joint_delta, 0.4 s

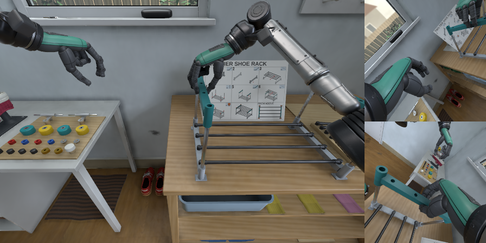R joints 94 21 -50 56 101 -92 -53, 605 -61 270, 0 14 -99, 1 99 14, 17, tips 15 30 124, 23 62 126, 6 62 125, -10 43 56, -22 41 51. L joints 78 56 -34 96 80 -75 -1, 599 260 312, 23 -13 -96, -83 49 -26, 30, tips 15 -24 125, 24 -69 126, 6 -69 126, -10 -40 66, -21 -39 59. Torso joints 208. Base. Head 0 27. Camera 166 0 471, 80 0 -60, 0 -100 0

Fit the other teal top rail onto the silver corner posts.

R488504502507500507496485t503520493i498490497m499493497r500500500l501499501 L500501500500500500500501t500500500i500500500m500501500r500499499l500500500
